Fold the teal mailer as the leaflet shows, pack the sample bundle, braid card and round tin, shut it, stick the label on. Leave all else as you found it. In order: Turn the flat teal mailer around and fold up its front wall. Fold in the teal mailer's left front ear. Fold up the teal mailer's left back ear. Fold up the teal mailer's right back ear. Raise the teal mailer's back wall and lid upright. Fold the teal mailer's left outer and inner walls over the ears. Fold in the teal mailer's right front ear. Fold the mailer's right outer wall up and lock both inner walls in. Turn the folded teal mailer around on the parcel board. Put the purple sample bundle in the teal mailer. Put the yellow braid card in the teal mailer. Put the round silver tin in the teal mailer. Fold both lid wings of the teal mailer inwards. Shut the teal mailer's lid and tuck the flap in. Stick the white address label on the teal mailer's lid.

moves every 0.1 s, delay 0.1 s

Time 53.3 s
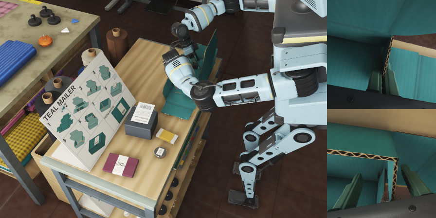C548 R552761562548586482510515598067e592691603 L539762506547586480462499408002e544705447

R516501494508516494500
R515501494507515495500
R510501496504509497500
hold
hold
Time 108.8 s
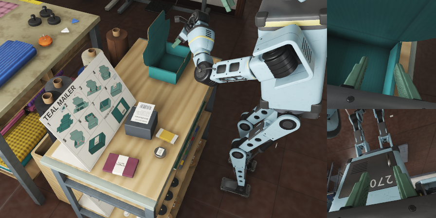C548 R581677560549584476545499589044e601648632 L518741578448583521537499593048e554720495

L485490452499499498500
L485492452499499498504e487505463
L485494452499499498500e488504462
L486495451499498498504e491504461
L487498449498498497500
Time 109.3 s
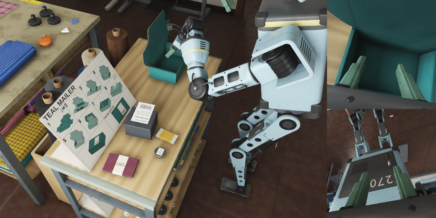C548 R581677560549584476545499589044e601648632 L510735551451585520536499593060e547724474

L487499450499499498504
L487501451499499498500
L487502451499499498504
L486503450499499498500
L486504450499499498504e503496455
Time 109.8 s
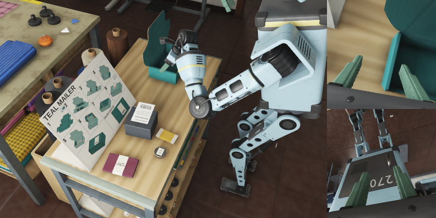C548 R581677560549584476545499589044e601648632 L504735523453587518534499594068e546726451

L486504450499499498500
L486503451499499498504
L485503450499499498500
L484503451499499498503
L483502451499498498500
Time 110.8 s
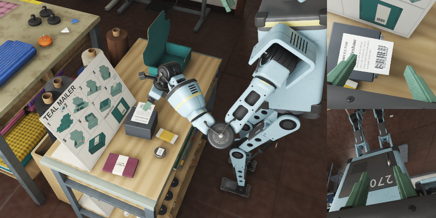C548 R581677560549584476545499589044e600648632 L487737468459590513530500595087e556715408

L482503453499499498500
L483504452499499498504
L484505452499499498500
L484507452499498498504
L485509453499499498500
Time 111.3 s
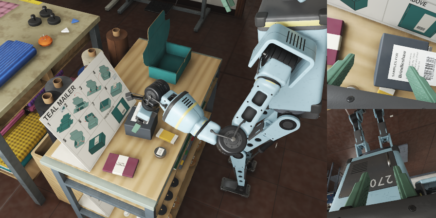C548 R581677560549584476545499589044e600648632 L477739442463592512529500596099e561706396

L485511452499499498504
L486512452
L487513452499499498504
L487514452499499498500
L488514457499499499500
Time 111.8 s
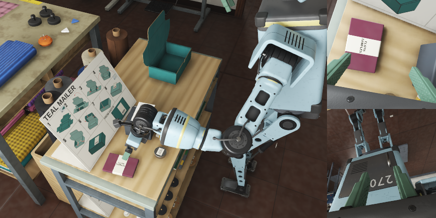C548 R581677560549584476545499589044e600648632 L470746415466594510527499596107e563702392

L493509473499499499500
hold
L500500500
hold
L499502501
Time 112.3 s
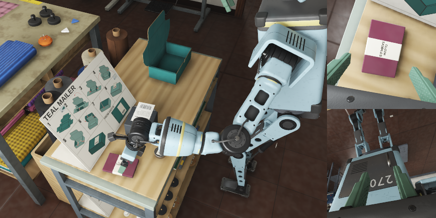C548 R581677560549584476545499589044e600648632 L467749405467594509526500596107e562702393

L493510504
L487518506500499500500
L486521507
L488521506
L491519504
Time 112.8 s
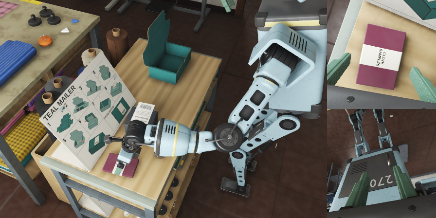C548 R581677560549584476545499589044e600648632 L462757408467594509525500597107e558705399

L493516502
L494515502
L495514501
L497509501
L499503500
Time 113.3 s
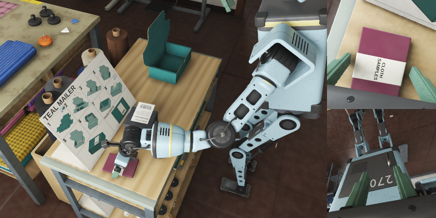C548 R581677560549584476545499589044e600648632 L459765409467594509525500597107e554709405

hold
hold
L500501500500500500492
hold
L500501500500500500492
L500501500500500500492
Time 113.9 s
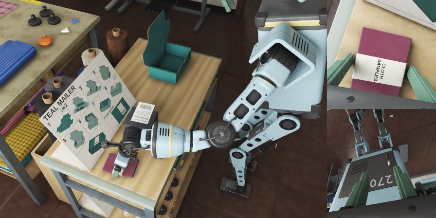C548 R581677560549584476545499589044e600648632 L459765409467594509525500597099e554709405

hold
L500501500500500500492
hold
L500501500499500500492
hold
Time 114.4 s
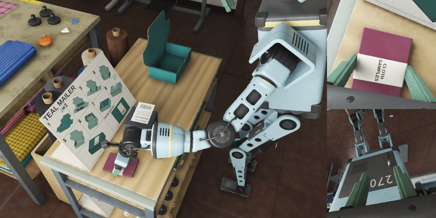C548 R581677560549584476545499589044e600648632 L459765409467594509525500597085e554709405

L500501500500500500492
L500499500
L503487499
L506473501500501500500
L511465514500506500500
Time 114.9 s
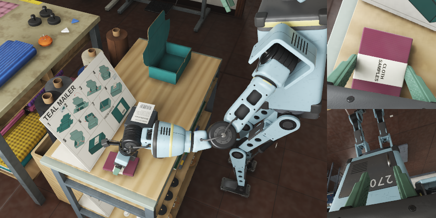C548 R581677560549584476545499589044e600648632 L459762409467594509525500597085e554709404

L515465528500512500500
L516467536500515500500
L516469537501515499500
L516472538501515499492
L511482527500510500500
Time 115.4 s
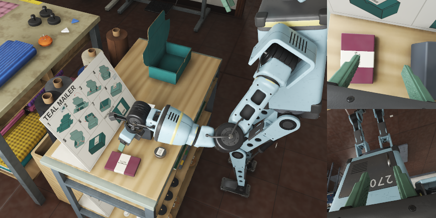C548 R581677560549584476545499589044e600648632 L467743425470594516547500588076e558704397

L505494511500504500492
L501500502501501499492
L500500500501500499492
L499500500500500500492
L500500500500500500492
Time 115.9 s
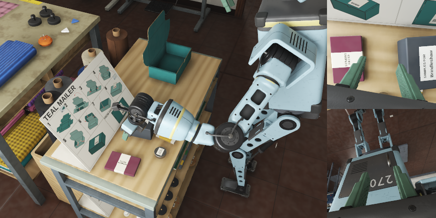C548 R581677560549584476545499589044e600648632 L469740430471594518553500585052e558703397

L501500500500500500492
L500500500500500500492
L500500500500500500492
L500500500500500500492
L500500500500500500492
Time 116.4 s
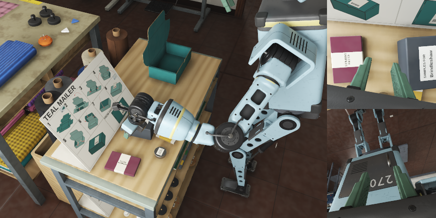C548 R581677560549584476545499589044e600648632 L470740430471594518553500585032e558703397

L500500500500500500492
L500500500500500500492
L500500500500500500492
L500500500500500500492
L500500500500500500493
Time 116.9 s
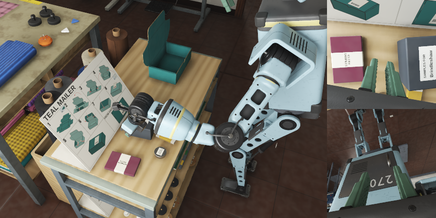C548 R581677560549584476545499589044e600648632 L470740430471594518553500585012e558703397

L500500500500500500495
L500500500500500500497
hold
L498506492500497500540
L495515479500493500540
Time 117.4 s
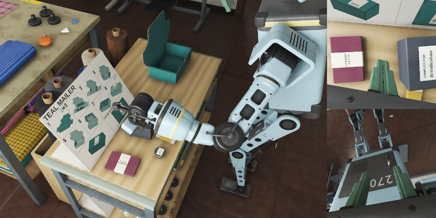C548 R581677560549584476545499589044e600648632 L469740430471594518552500585001e558703397

L493521470500490500540
L492522467500489500540
L492522467500489500540
L492522467500489501540
L494517475500492501540
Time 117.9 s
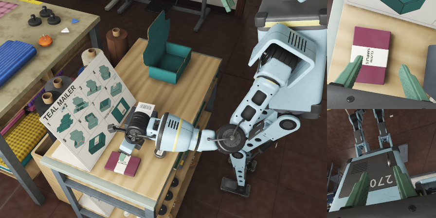C548 R581677560549584476545499589044e600648632 L466752413468594512535499594073e559705397

L498508488499496500526
hold
hold
L500500500500500500500
L498505501
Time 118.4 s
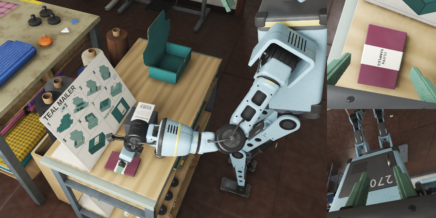C548 R581677560549584476545499589044e600648632 L465755408467594510529500596106e560705397

L495512504
L493517505
L493517504
L495516502
L495514502
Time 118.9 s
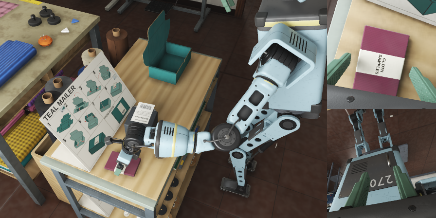C548 R581677560549584476545499589044e600648632 L462762410467594510529500596106e557708401

L496511501
L498506501
hold
hold
L500500500
L500498500500500500492
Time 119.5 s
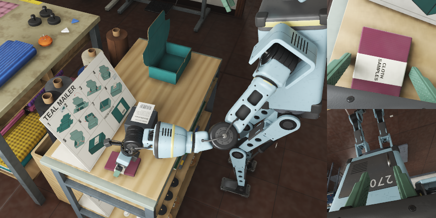C548 R582677560549584476545499589044e600648632 L461765410467594510529500596106e556710404

hold
L500498500500500500492
L500499500500500500492
hold
L500501500500500500492
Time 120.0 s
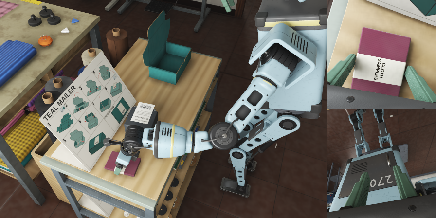C548 R581677560549584476545499589044e600648632 L460765410467594511530499596090e556710404

hold
L500500500500500500492
hold
L500500500500500500492
L501498499
L503487499
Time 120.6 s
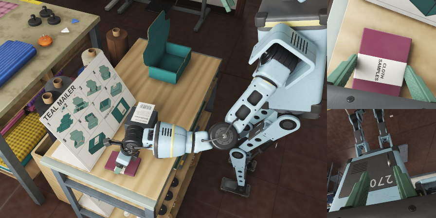C548 R581677560549584476545499589044e600648632 L460765410467594511529500596084e556710404

L506473501500501500500
L510465513500506500500
L513463527500511500500
L513465535500514500500
L514468537500515499500
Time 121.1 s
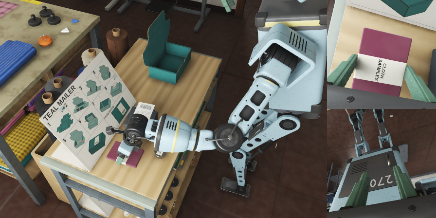C548 R581677560549584476545499589044e600648632 L465751416468594513538500593084e558705398

L515472538500515499500
L516476539501515500500
L516480540501515500500
L517485541500515500500
L519491544500515500500
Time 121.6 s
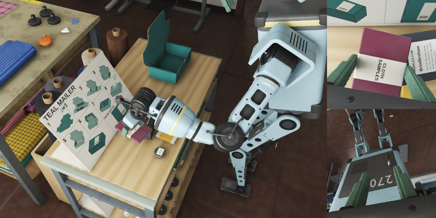C548 R581677560549584476545499589044e600648632 L473736437473594521562501578084e557703398

L520495545501514499500
L520498546501514499500
L521500547500515500500
L522502548500515500500
L522503548501514500500
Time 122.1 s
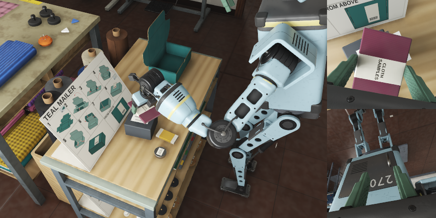C548 R581677560549584476545499590044e600648632 L484734462480594527581500558084e553707404

L521503548501514500500
L521503549500515500500
L521502550500515500500
L520501549500514500500
L519500550500514500500
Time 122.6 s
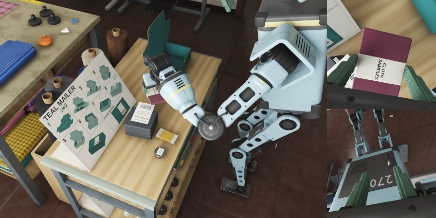C548 R581677560549584476545499590044e600648632 L495735489488594532594500534084e547713417

L518500549500514500500
L516499549501514500500
L515499550501515500500
L514500550500515500500
L512502549500514500500
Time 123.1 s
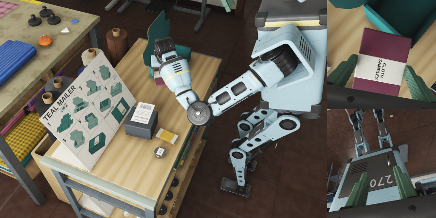C548 R581677560549584476545499590044e600648632 L504735517498594534600500506084e540716437

L510503550500514500500
L508505550500514500500
L508506551501514500500
L507508551501514500500
L505510550500514501500
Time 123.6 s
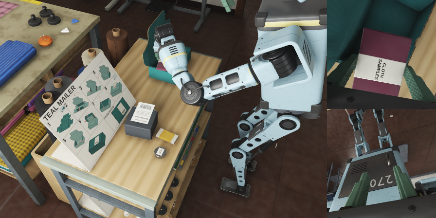C548 R581677560549584476545499590044e600648632 L510738545508594533598500479084e536714462

L504510547500513501500
L503506529501508501500
L501501509
hold
hold
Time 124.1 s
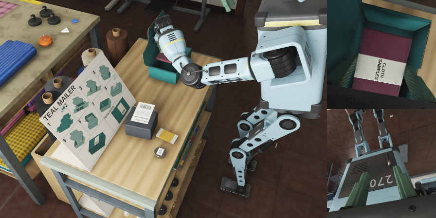C548 R581677560549584476545499589044e600648632 L512742564513594532592501461084e537709480

hold
hold
L506512499499501500500
L512524497
L510532498
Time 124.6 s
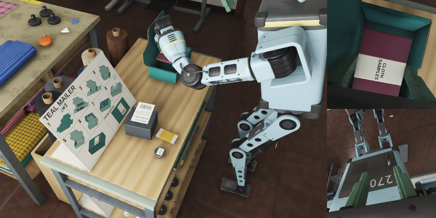C548 R581677560549584476545499589044e600648632 L512743564513594531592501461084e538710479

L503533499
L500531500
L500527500
L500520500
L500512500501500500512
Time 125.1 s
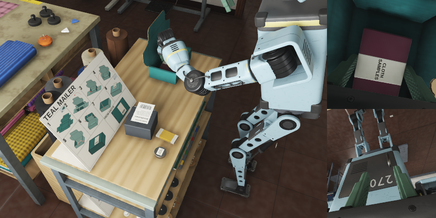C548 R581677560549584476545499589044e600648632 L515761563513594531592500460084e542717478

L500506500
hold
hold
hold
hold
L500482500
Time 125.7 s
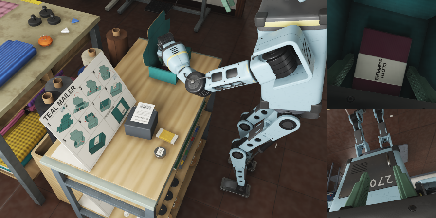C548 R581677560549584476545499589044e600648632 L515764563513594532592501460096e543718478

L500465500
L499459500
L501461496499499499497
L505465481498493499500
L509471464496486499500
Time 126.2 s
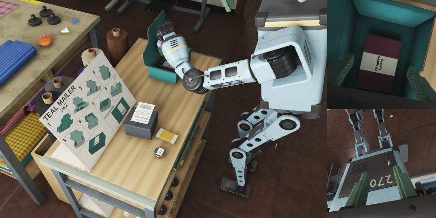C548 R581677560549584476545499589044e600648632 L515748563513594532592500461093e539714477

L512477454495483498500
L511481453496483498496e495501460
L510488453496483498500e490491453
L510495453495483498497e490485450
L508502452495483497500e498491453
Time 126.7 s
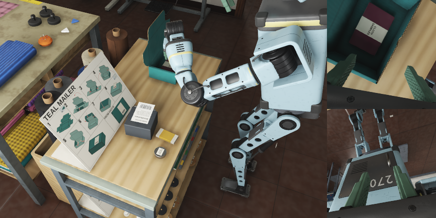C548 R581677560549584476545499589044e600648632 L521735540506596528599497490089e536713456

L506506451496483497500e506499456
L505512450495482498500
L503515451495483498495
L499516450496483498500
L496517448496483498500
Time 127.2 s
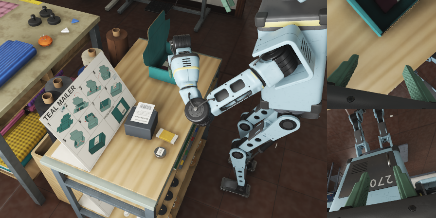C548 R581677560549584476545499589044e600648632 L524739513501598521597494524081e540712431

L494515449495483498500
L492513450495483498496
L490511449495483498500
L488509449496483499497
L486506449496483499500
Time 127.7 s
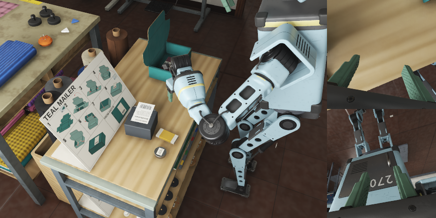C548 R581677560549584476545499589044e600648632 L521747485499599513584494554077e550708408

L486503450495483498500
L485501450495483498500
L484500451495483499496
L484499452495483499500
L485499456496483499500
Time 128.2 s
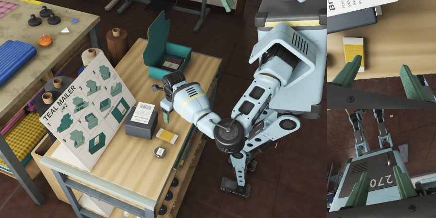C548 R581677560549584476545499589044e600648632 L513749457499600504561497579070e559695392

L491499473498490499500
L497500491
hold
L500500501
hold
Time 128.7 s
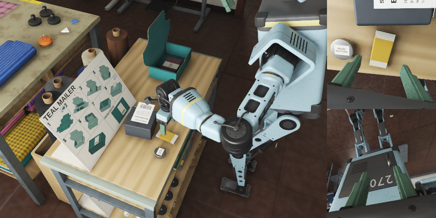C548 R581677560549584476545499589044e600648632 L509748444500600501548499588070e562689388

hold
L499511501
L498522502
L498525502
L498522502
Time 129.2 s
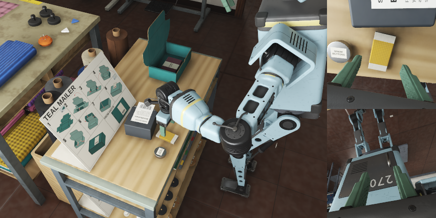C548 R581677560549584476545499589044e600648632 L508753445500600501548499588070e562692389

L499519501
L500517500
L500516500
L500514500
L500509500
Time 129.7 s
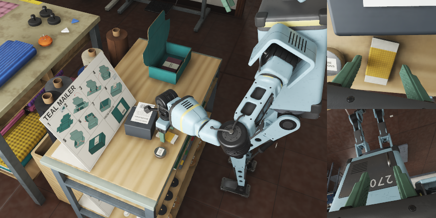C548 R581677560549584476545499589044e600648632 L508764445500600500548500588070e562697391

hold
hold
hold
L500499500499500500492
hold
hold
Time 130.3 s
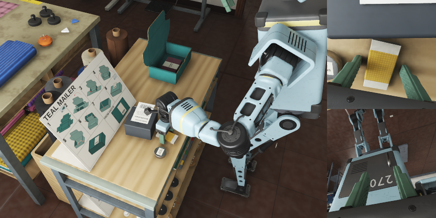C548 R581677560549584476545499589044e600648632 L508766445500600500548500588068e562698392

L500500500501500500492
hold
L500500500500500500492
hold
L500500500500500500492
